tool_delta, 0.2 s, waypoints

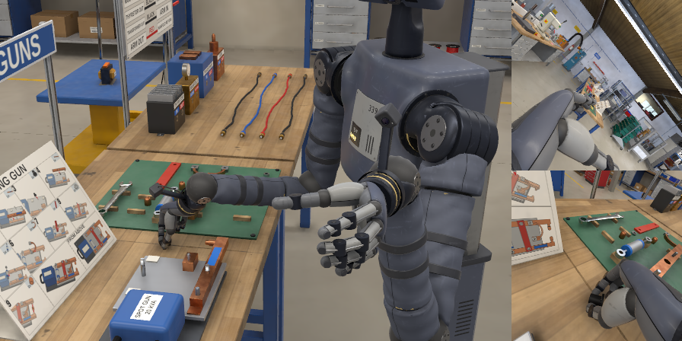R -238 862 1491, -28 95 -12, -39 0 92, 5, tips 15 33 124, 15 61 125, 6 44 70, -10 40 62, -21 40 55. L 53 371 690, -92 -4 -40, -40 11 91, 96, tips 15 12 123, 21 -106 124, 4 -106 125, -13 -107 122, -28 -104 102. Base. Camera 872, 0 41 91, 100 1 0

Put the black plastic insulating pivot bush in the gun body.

R501500498500500500495t501510497i501491497m500500497r500500497l500500498 B500500500
